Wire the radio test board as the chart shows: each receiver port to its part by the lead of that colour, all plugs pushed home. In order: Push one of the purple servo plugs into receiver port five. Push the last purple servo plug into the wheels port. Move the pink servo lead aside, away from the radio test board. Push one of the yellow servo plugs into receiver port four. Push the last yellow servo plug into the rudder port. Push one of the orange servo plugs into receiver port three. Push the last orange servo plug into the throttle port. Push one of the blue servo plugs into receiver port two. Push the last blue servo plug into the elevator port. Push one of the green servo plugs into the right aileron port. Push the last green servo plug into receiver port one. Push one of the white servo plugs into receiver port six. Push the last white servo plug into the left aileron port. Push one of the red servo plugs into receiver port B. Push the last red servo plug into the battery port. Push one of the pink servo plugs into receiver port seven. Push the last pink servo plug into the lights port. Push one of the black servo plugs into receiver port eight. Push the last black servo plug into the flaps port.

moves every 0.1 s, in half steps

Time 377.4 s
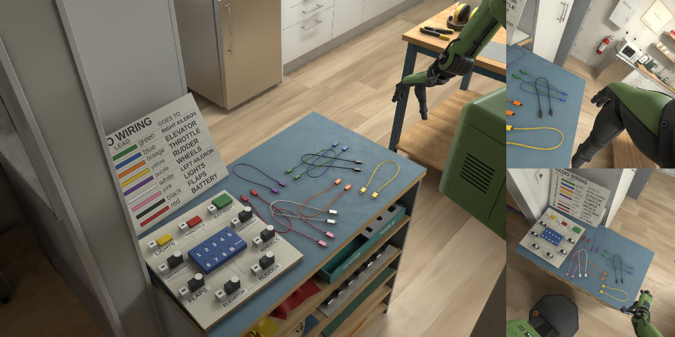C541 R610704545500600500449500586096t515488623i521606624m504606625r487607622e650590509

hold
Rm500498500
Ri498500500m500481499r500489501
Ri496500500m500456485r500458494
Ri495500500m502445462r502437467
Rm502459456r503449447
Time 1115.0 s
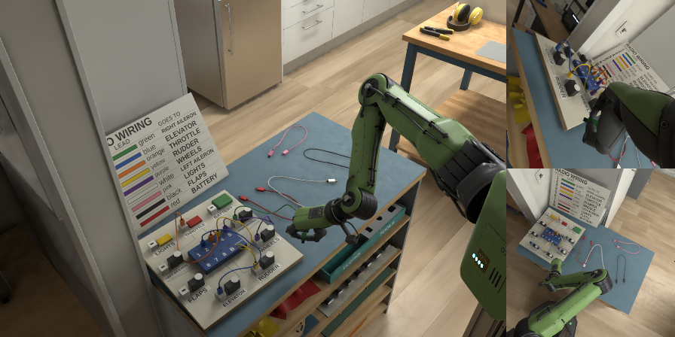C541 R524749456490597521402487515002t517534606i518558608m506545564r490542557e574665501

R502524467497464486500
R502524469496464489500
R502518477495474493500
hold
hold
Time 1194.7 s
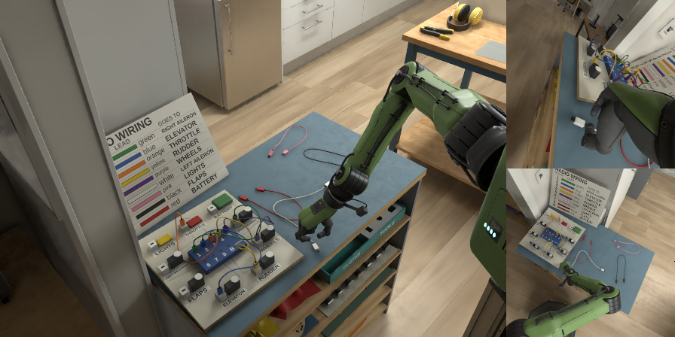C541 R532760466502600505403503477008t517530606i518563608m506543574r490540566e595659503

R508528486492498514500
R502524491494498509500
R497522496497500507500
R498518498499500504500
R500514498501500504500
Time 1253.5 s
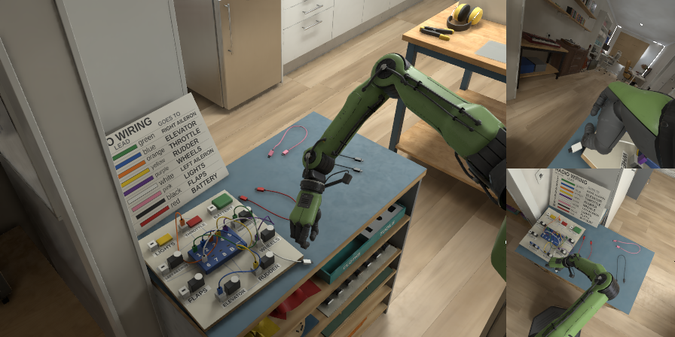C541 R527743448505595470453476415008t518531607i518564608m507544574r490540566e581652503

R507470513503464493500
R501476506509464496500
R493482497514468499500
R493490495513480502500
hold
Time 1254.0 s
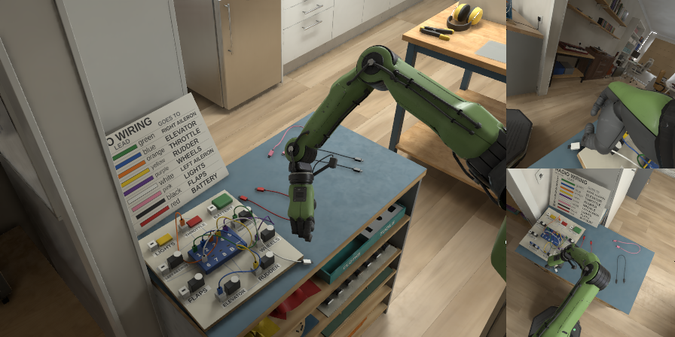C541 R528738450514597479477483404008t518531607i518564608m507544574r490540566e570642495

hold
R502500502
R500498500500498500500
R495492495503486506500
R486482492508474509500
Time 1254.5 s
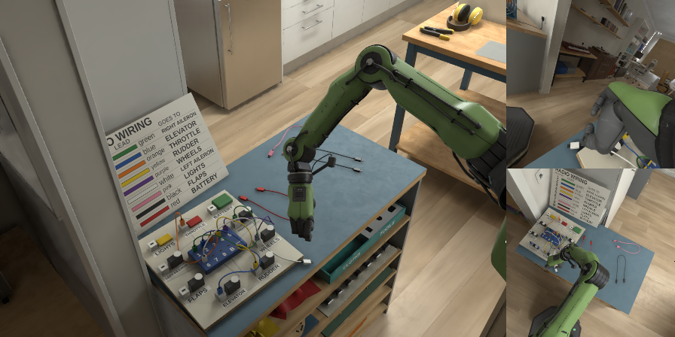C541 R527737450513597482482484403008t518531607i518564608m507544574r490540566e568641494

R480474490508474511500
R478470490506480509500
R486480492
hold
R502498500
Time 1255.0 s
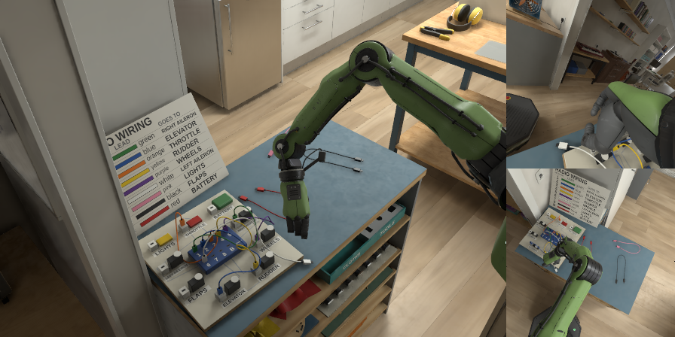C541 R523732448510599488497488401008t518531607i518564608m507544574r490540566e564635489

hold
R500500500
R500508500e500508500
R500522500e500522500
R500538500e500538500
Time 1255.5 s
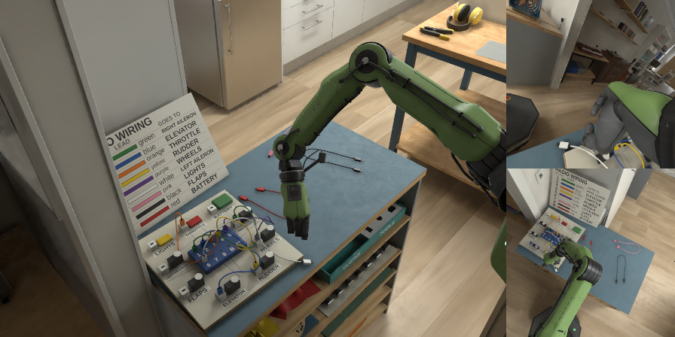C541 R523733448510599487497488401008t518531607i518564608m507544574r490540566e564637489

R500550500e500546500
R500560498e500550500
R500558498e500550500
R498552498e500548500
R498546498e500546500
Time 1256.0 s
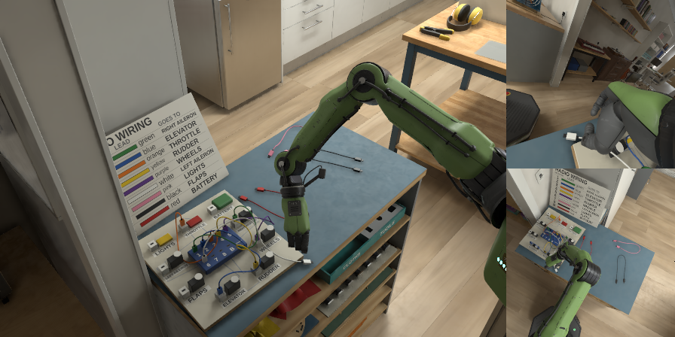C541 R524747449509599488496488401008t518531607i518564608m507544574r490540566e564650489

R498546498e500546500
R498548498e500546500
R498546498e500546500
R498534498e500540500
R498516498
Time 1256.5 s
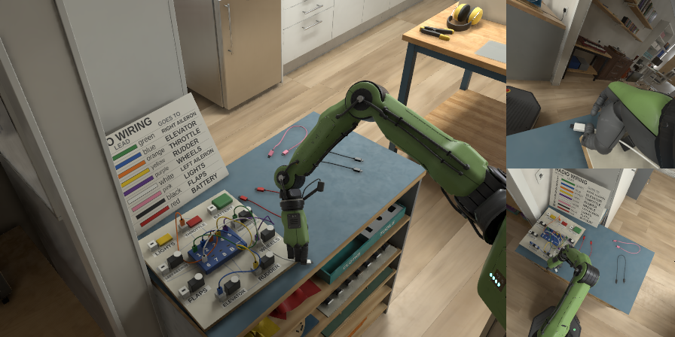C541 R524758448509599488497488401008t518531607i518564608m507544574r490540566e564662489

hold
hold
hold
hold
R509512502500492502500
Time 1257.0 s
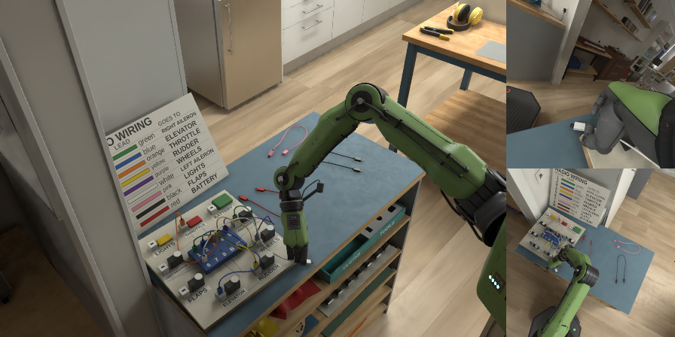C541 R523759448510599488497488401008t518531607i518564608m507544574r490540566e564662489

R515520503500486502500
R516526501502486502500
R514524499505490503500
R508522500505496505500
R504520501505500505500
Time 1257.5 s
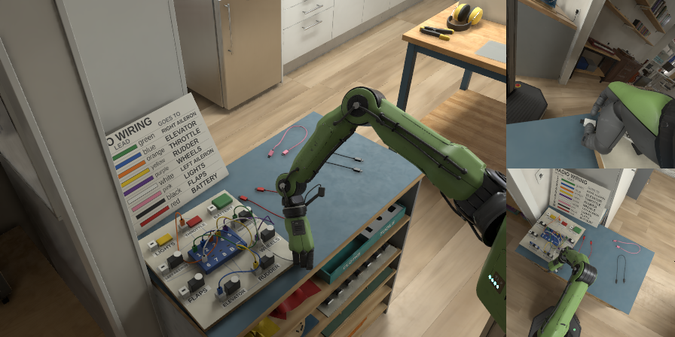C541 R527765449508599491506490401008t518531607i518564608m507544574r490540566e562664487

R502516500505502503500
R500512498
R500508498502500502500
R500504500
hold
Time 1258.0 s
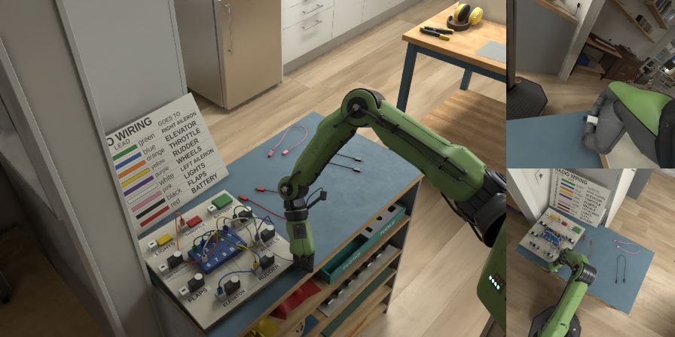C541 R526767449506600493506493400008t518531606i518564608m507544574r490540566e561664487

Rt499499501
Rt499504501i500495500
hold
Ri500494500
Rt500501501
Rt500499500i501498499
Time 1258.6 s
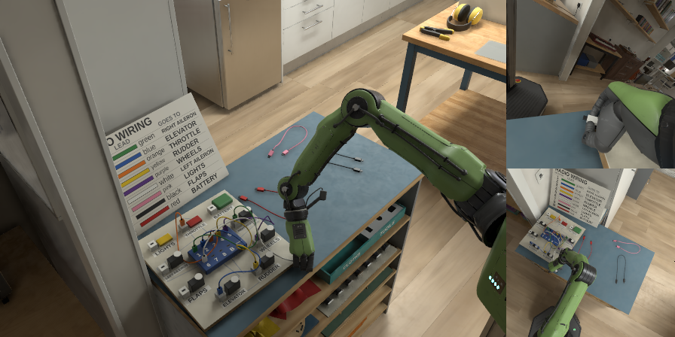C541 R526767449506600493506493400003t518534606i518559609m507544574r490540566e561664487

Rt500502498i501496497m500500497r500500497
hold
Rt500503499i501496498m500500497r500500497
Rm500500497r500500497
R502494500498500498500m500500497
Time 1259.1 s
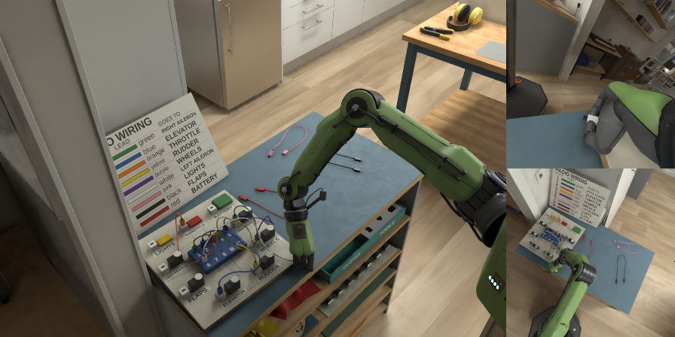C541 R526767449506600493506493400002t518534605i519558608m507544570r490540562e561665487

R502488500497500496500m500500497r500500497
R500478500495498495500
R500470500493496493500t500503499m500500497r500501497
R500466500490496492500
R500466500490496492500
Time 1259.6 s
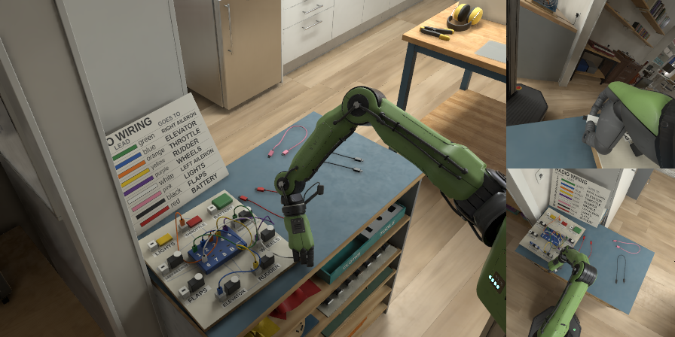C541 R527762449511599488507488401002t518534605i519558608m507544565r490541558e562663487

R500478500m500501498r500501499
hold
hold
hold
R507512505493506505500
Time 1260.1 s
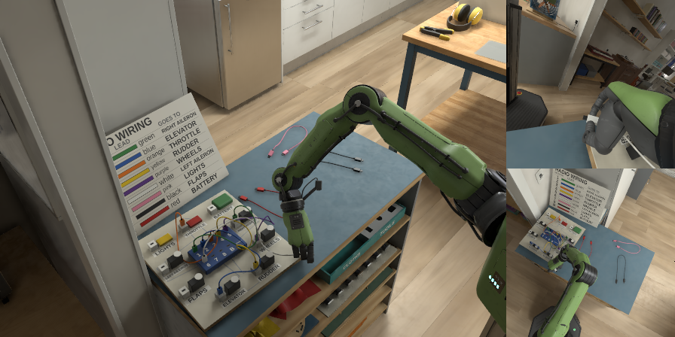C541 R527759449513598486508485401002t518534605i519558608m507545564r490542557e562663487

R512524508488512511500
R514530511486516511500
R512528510490512510500
R507524505495508507500
R502518500503504506500
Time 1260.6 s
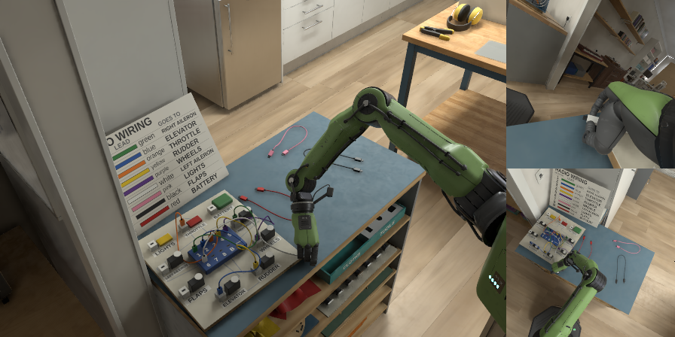C541 R529765451503597477500477403002t518534605i519558608m507545564r490542557e571670496

R500510498
hold
hold
hold
Rt501502499i500498499
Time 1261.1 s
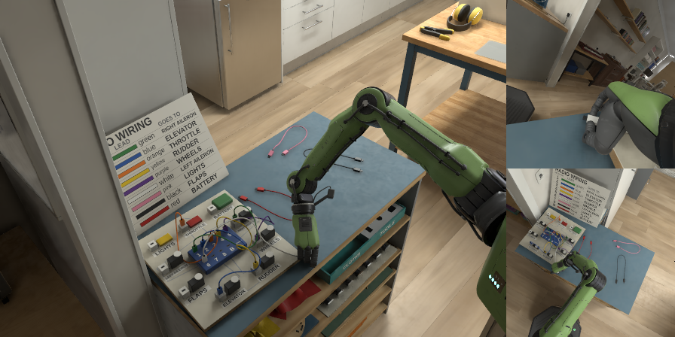C541 R529766451501598479499479402002t518534605i519558608m507545564r490542557e570670496

Rt500501500i500499500
Rt500498500i500502500
Rt500497500i500503499
Rt500496500i500504499
Rt500495501i500504500
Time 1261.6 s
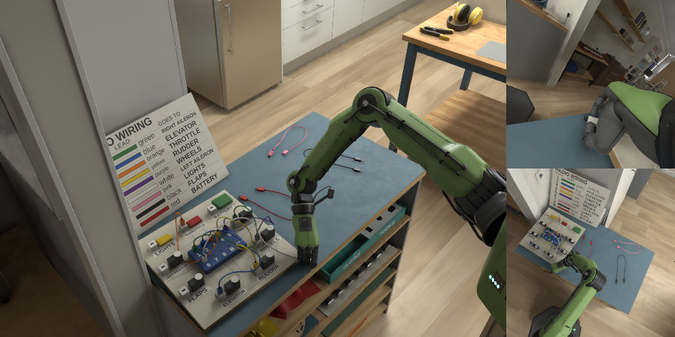C541 R529766450501598479499479402007t518532605i519562607m507545564r490542557e570670496

hold
Rt500496500
R500498502498500498500
R500492502495500497500t499497500
R498484500493498495500t499497501
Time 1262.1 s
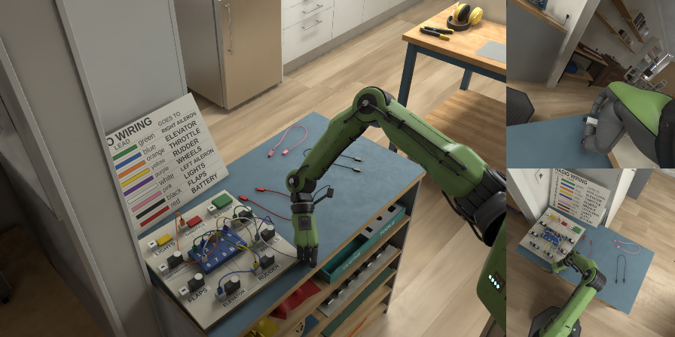C541 R529765450503597477499477403012t518527605i519564608m507545564r490542557e570670496

R496474501493496495500t499500501m500499502r500499502
R492464500493496495500t500502501i499501500m500499505r500499505
R489456498493496495500m500498507r500498506
R492464500495496497500m500499507r500499506
R496480501m499500505
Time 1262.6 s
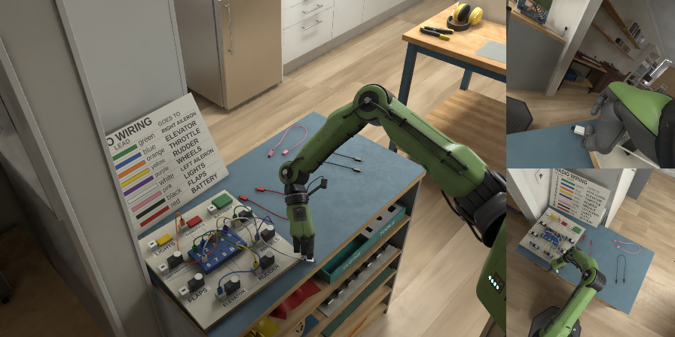C541 R527757450507596472502472404010t517529606i518565608m507543571r490540564e570668495

Rm499501503r500500503
hold
Rm500500501
Rt500499501i499501502
Rt501493509i498509511
Rt501480517i497524517
Rt501468516i498532513
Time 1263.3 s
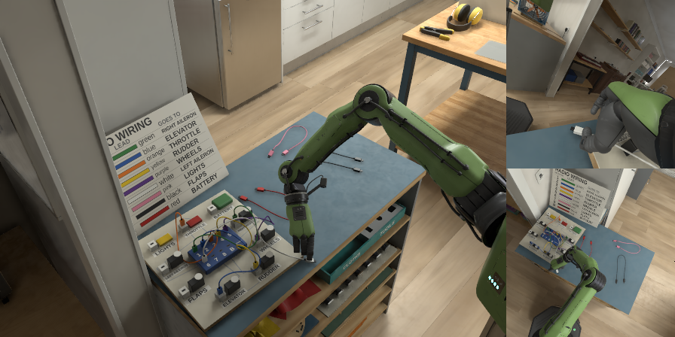C541 R527756450507596472502472404024t518521616i515576620m506543574r490540566e570668495

Rt500469508i500526505
Rt498478500
Rt497489498i501507499
hold
Ri500502499
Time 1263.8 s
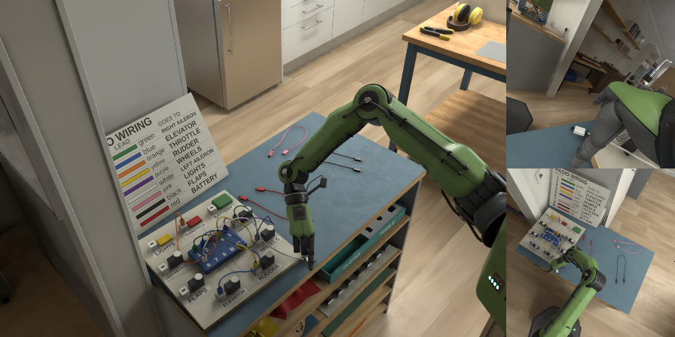C541 R527756450507596472502472404071t516488623i516604624m506543574r490540566e570668495

Rt499500500
R500490498503500495500t499508501i499492501
R496474499506498487500t499512501i499488500
R493466497512496477500t500512501i500491500
R491470496517496472500t500512500i500495498
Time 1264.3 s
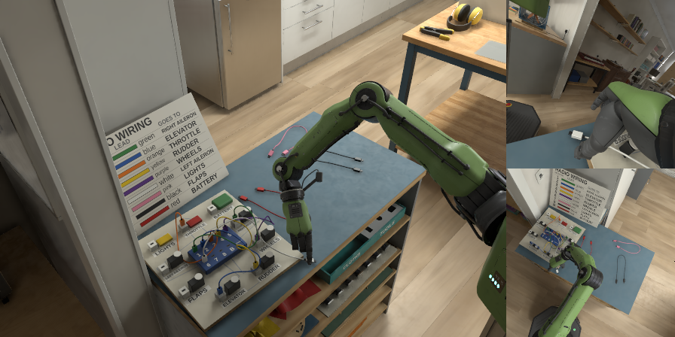C541 R527751450518596478501477403052t515500624i515590626m506543574r490540566e567664492

R491476494519498472500t500512500i500492499
R491478496521498473500t500513500i500489500
R491478496524498475500t500512500i500487500
R489480496524500475500t500511500i500488500
R485480497526502475500t500509500i500488500
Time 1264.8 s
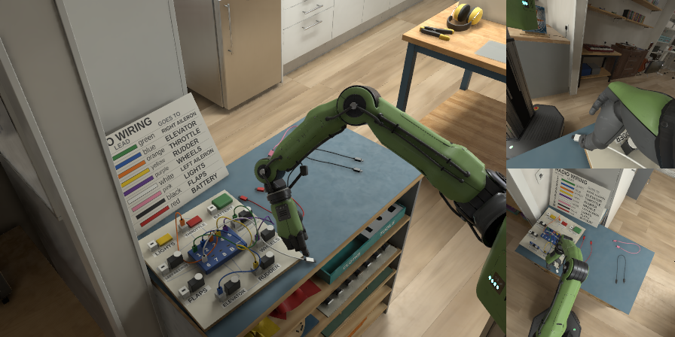C541 R525746450540591496498497400026t515518624i515574625m506543574r490540566e557657479

R483480497526502477500t500509500i500488500
R481478496522502479500t500509500i500495500
R479476496520502486500t500505500i500497500
R483478497515500491500t501503499i501494499r500500499
R490488500t500502500i500497500r500500501
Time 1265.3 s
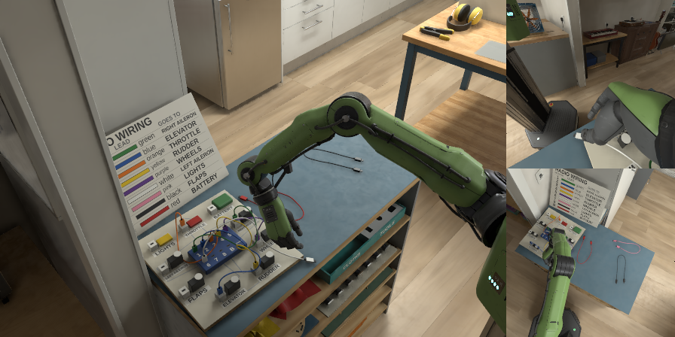C541 R520740450553584511498514401011t515527624i516563625m506543574r490540566e549655467

Rt500502499i500497499r499500500
Rt500507499i500495499m500500498r500500498
Rt499500500i500499500m500500501r500500499
Rt500503500i500497500m500500499
Rt500498501i500503501m500500502r500500502
R502500500r500500501
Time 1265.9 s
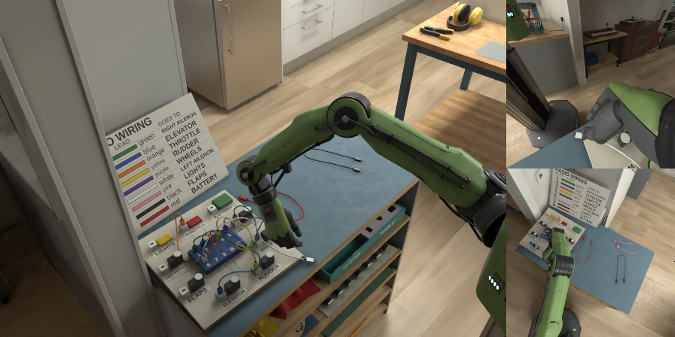C541 R520740450553584511498514401007t515531624i516561625m506543574r490540566e549655467

Ri499503500m500500501
R502498500500500500500
hold
hold
R500502500
R500510500e500510500
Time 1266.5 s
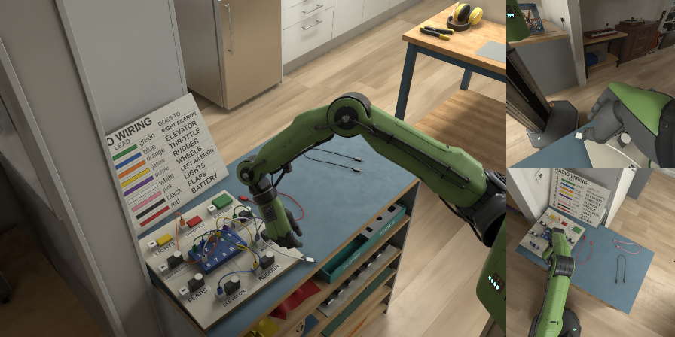C541 R521740450553584511498514401008t515530624i515563625m506543574r490540566e549655467

R500526500e500526500
R500544500e500540500
R500552500e498548498
R500552500e498548498
R500544498e500546500
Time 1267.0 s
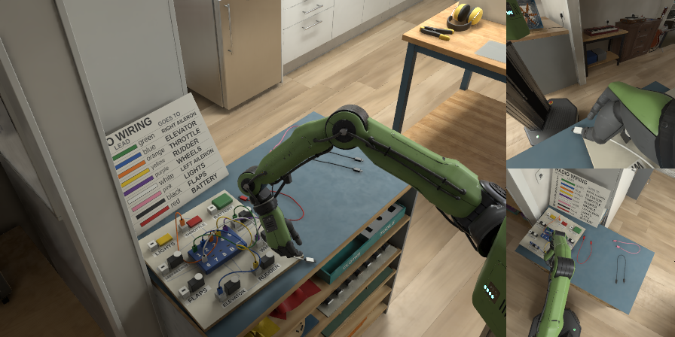C541 R521749450553584511498514401008t515530624i515563625m506543574r490540566e549665467

R500530498e502536500
hold
hold
hold
hold
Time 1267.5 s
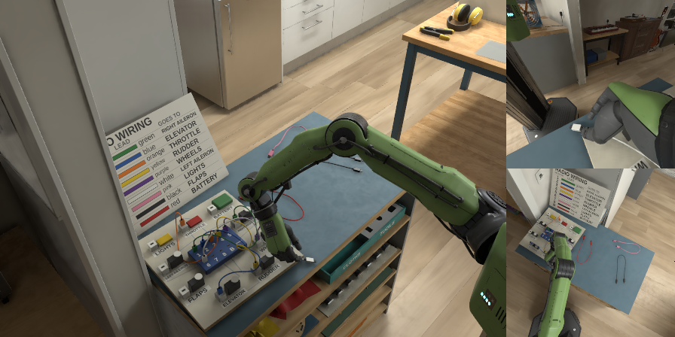C541 R521754450553584511498514401008t515530624i515563625m506543574r490540566e549669467

hold
R511510502498500498500
R521518504495500495500
R523522504495502495500
R519522502
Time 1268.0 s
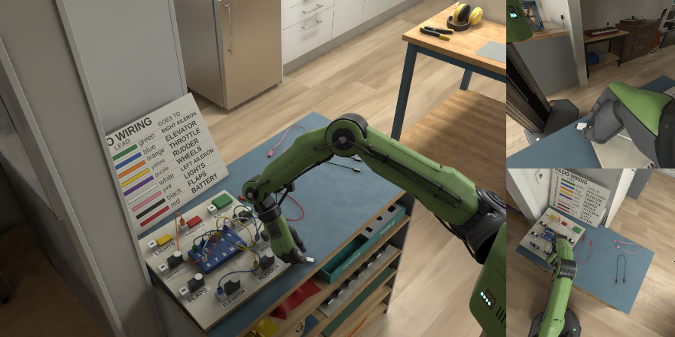C541 R524758451555583508498511401008t515530624i515563625m506543574r490540566e549671469

R513522502
R508520500
R504516501
R502514502
R502508500
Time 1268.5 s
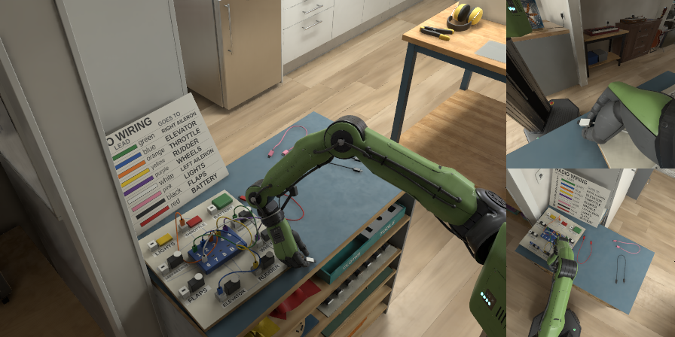C541 R526762451555583508498512401008t515530624i515563625m506543574r490540566e549673470

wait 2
Ri500502501
Rt500505500i500498501
Ri500497501
Rt500505500i500496500
Rt500505500i501494500
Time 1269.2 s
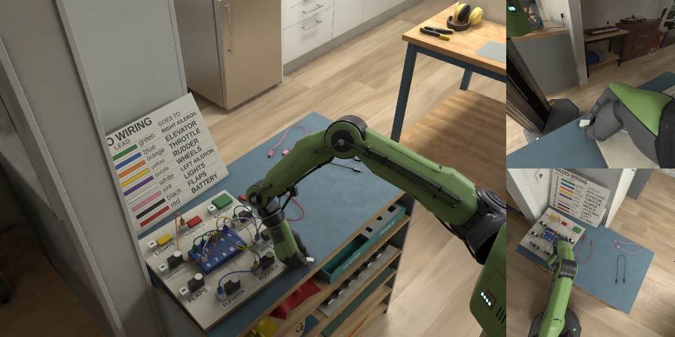C541 R526762451555583508498511401003t515534625i516560626m506543574r490540566e549673470

Rt500502499i500497499
Rt500507498i501492498m500500499r500500499
Rt501513496i502487496m500500497r500500497
R498498500i502486496
R498492500m500500497r500500497
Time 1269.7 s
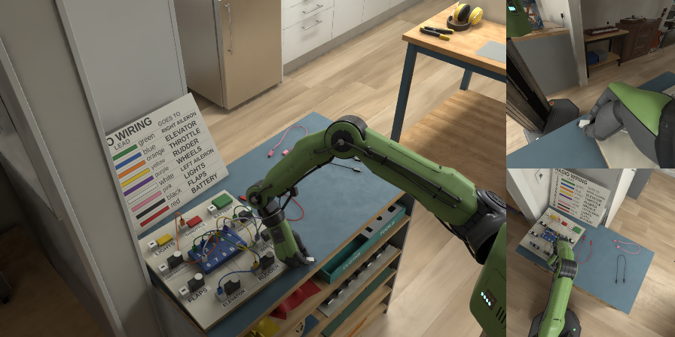C541 R526762451555583508498511401001t515535624i516558626m506543572r490540563e549673470

R498482500498500498500t501511497i502489496m500500497r500500497
R500476500497500496500t500508498i501492497m500500497
R500470500497500496500t500507498i501494498m500500497r500500497
R500470500495500497500m500500497r500501498
R500478500t501507498i501493498
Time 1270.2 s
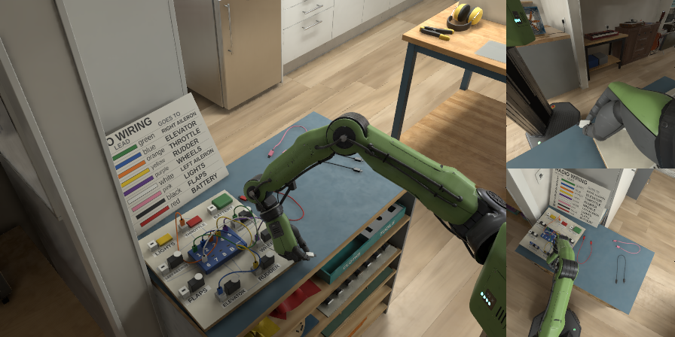C541 R526756451557582506498509400002t515534625i516558626m506544568r490540559e550671471

R502492502500500498500m500500499r500501500
hold
hold
R498490498500500500500t501508498i502491497
R498480498498500498500t501509498i502490497
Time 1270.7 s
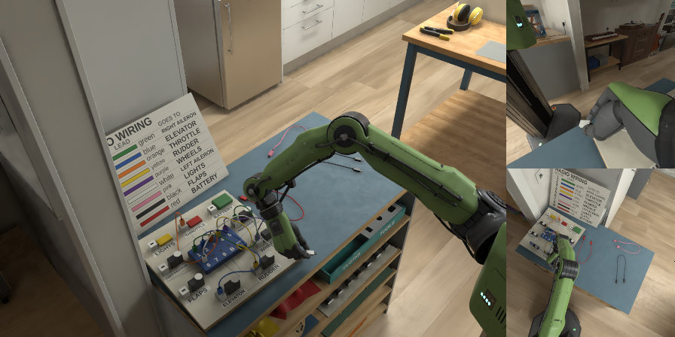C541 R526754451558581505498508400002t515534625i516558626m506544567r490541559e551670471

R496468501m500501498r500501499
R494460501498500498500t501510497r500501498
R487444498
R481432496502500500500m500500499
R476428492505500503500m500500499
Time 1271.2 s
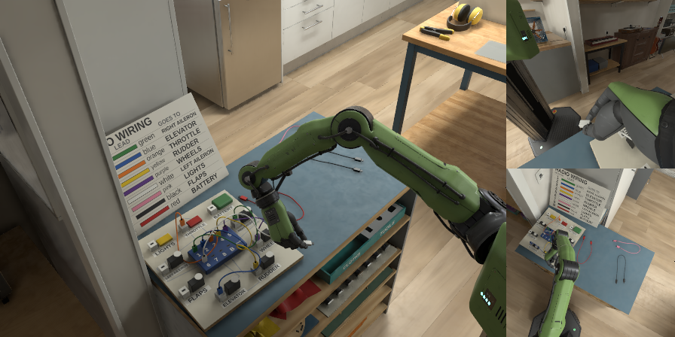C541 R523742451558581505498507400002t515535625i516558626m506545565r490542557e552665470

R478434492505500505500
R487458494
hold
hold
hold
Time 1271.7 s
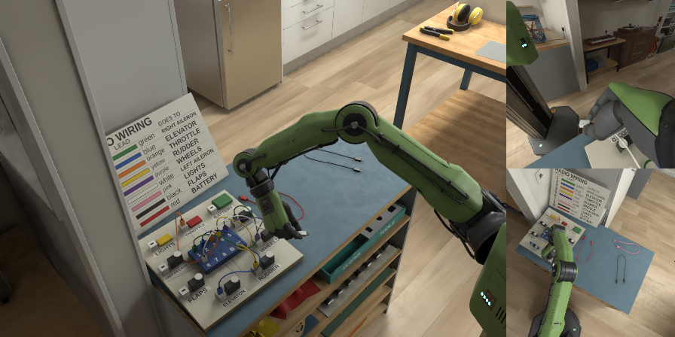C541 R520733450556582507498510400002t515535625i516558626m506545564r490542557e553661468

hold
R500500500
R500496500
R500484500e500484498
R500466500e500466498
R500450500e500454498
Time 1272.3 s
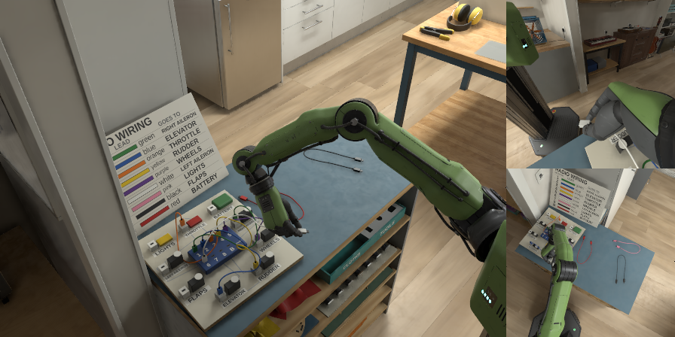C541 R520731450557582507498510400002t515535625i516558626m506545564r490542557e553658468

R502444498e502452500
R500450498e502454500
R500458500e500458498
R500460500e498458498
R500462500e498458498
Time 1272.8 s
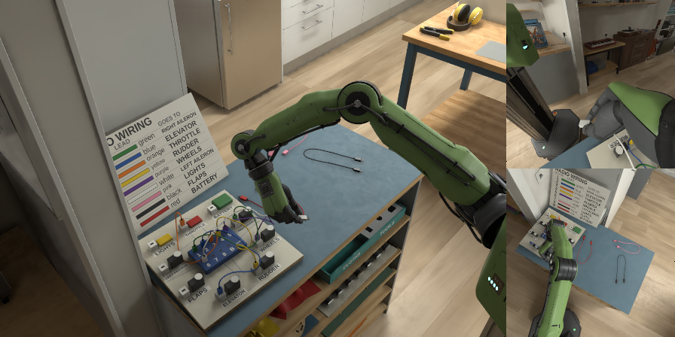C541 R520717450557582507498510400002t515535625i516558626m506545564r490542557e554646468

R502472500e496464499
hold
R500498500
hold
hold
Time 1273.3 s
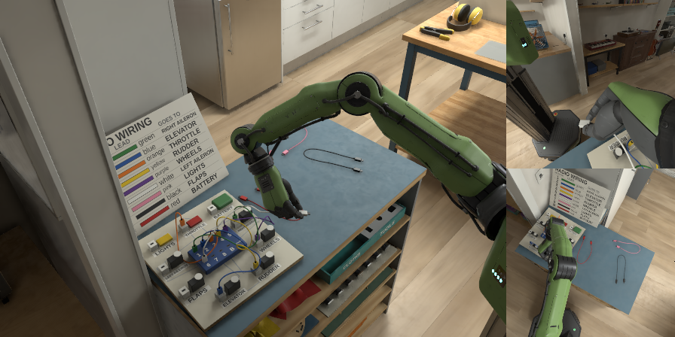C541 R520714450557582507498510400002t515535625i516558626m506545564r490542557e553642468

hold
hold
hold
Rt502509498r500500499
B501500500
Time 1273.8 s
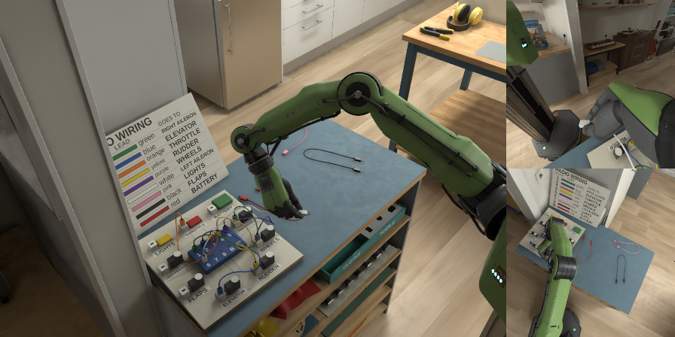C541 R520714450557582507498510400002t515535625i516558626m506545564r490542557e553642468

B508500502
B522500506
B538500510
B551501513
B558501515
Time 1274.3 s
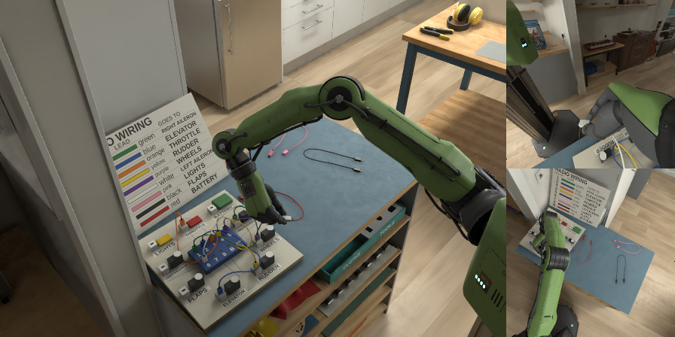C541 R509714445556582507499509400002t516535625i516558626m506545564r490542556e539642463

B560501514
B555501512
B546500511
B533500507
B517500504
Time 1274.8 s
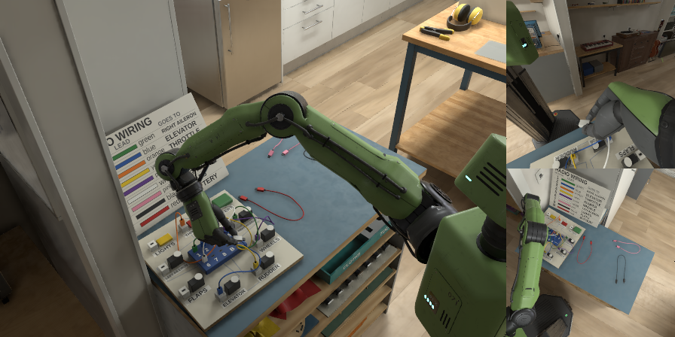C541 R478714430556582510504510401002t516535625i516558626m506545564r490542556e511642451

hold
hold
hold
hold
hold
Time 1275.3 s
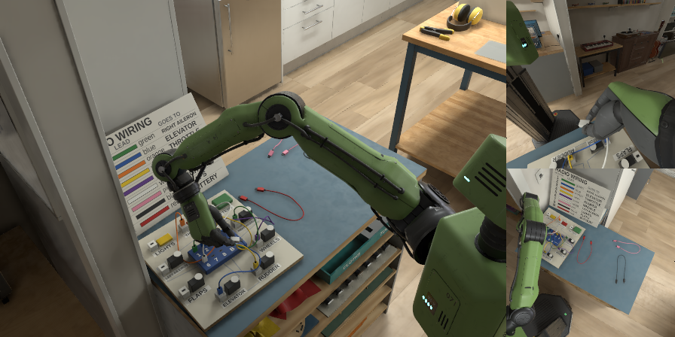C541 R478714429556582510505510401002t516535625i516558626m506545564r490542556e510642450

hold
hold
hold
hold
hold
